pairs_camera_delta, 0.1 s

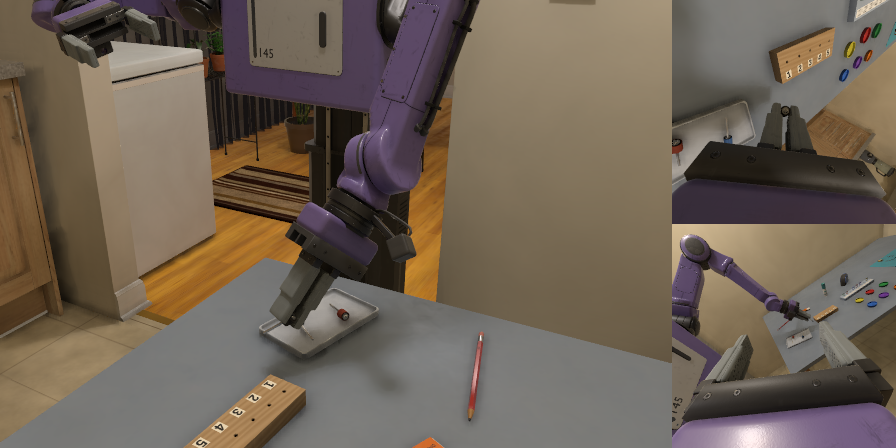R -320 -271 932, 70 44 -56, -71 52 -48, 94. L -55 103 731, -53 85 -2, -65 -43 -63, 12. Camera 1226, 1 -92 -40

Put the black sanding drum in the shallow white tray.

R: position x=+0 y=+0 z=+0 | L: position x=+13 y=-10 z=+36 rotation rx=+10.5 ry=-6.3 rz=+3.5 grip=-12
